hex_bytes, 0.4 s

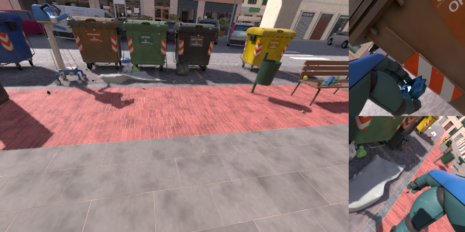R -2043 246 3612, 0 100 0, 97 0 26, 96, tips 15 -12 123, 21 106 124, 4 106 125. L -2625 505 4295, -10 91 41, 21 42 -88, 33, tips 15 -21 124, 21 -71 125, 4 -69 124. Base. Camera 1512, 3 56 83, 100 -5 0

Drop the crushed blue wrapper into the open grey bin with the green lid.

8008008008008008000008008008008008008008008008007EA7F37FD8157EF7D7CFB800800800800800800800800800800800800
